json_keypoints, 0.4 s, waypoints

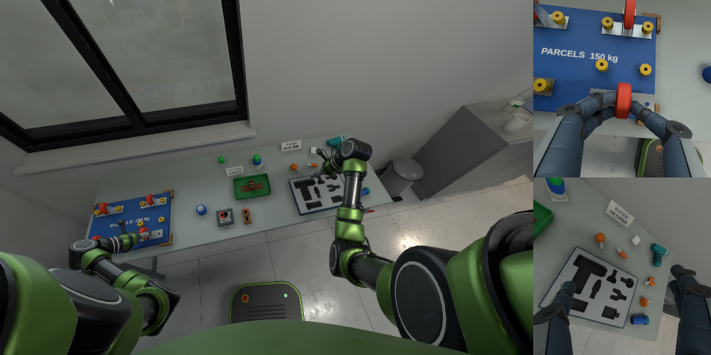R 620 -295 270, 63 -7 -78, 53 -70 48, 126, tips 0 -75 146, 12 74 147, -12 74 147. L 405 535 108, 49 8 -87, 17 -99 0, 14, tips 0 17 144, 12 -15 146, -12 -15 146. Base. Camera 103 -4 988, 54 -4 -84, -6 -100 0
{"right": {"points": [544.9, -286.8, 363.5, 581.4, -243.7, 234.9, 658.4, -345.8, 305.5], "thumb": [0.0, -74.8, 145.6], "index": [11.5, 73.6, 146.7], "middle": [-11.5, 73.6, 146.7]}, "left": {"points": [346.0, 525.1, 212.1, 407.6, 518.2, 108.0, 402.0, 551.9, 108.0], "thumb": [0.0, 16.6, 144.3], "index": [11.5, -14.7, 146.1], "middle": [-11.5, -14.9, 146.1]}, "base": [0.0, 0.0, 0.000]}

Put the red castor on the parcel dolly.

{"right": {"points": [545.3, -286.6, 363.5, 581.7, -243.6, 234.8, 658.7, -345.7, 305.4]}, "left": {"points": [365.1, 529.8, 194.1, 426.3, 529.9, 90.4, 422.6, 549.9, 90.2], "thumb": [0.0, -1.1, 136.7], "index": [11.5, 0.5, 139.8], "middle": [-11.5, 1.4, 139.2]}, "base": [-0.2, -0.2, 0.000]}
